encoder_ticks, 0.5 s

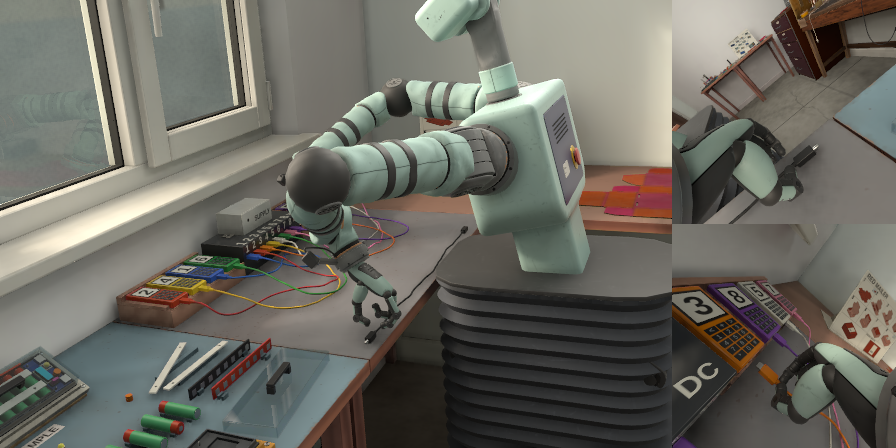R joints 105 38 -100 84 -142 122 -60, 572 -155 35, 11 0 -99, -1 -100 0, 0, tips 14 34 91, 15 46 93, 5 38 52. L joints 81 92 -95 141 -111 102 34, 238 329 13, 2 17 -98, 100 -1 2, 9, tips 15 -24 90, 14 -55 92, 5 -37 62. Torso joints 158. Base. Camera -233 1386 573, 43 -85 -30, -90 -42 -8
3246,2475,914,3008,438,3435,1360,0,14,34,91,15,46,93,5,38,52,2970,3091,962,3652,786,3213,2431,9,15,-24,90,14,-55,92,5,-37,62,158,0,0,2048

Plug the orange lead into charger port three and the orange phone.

3238,2480,926,3010,421,3447,1350,0,17,50,80,19,30,81,5,38,53,2972,3088,964,3653,788,3214,2435,10,15,-23,90,14,-55,91,5,-37,63,157,0,0,2048
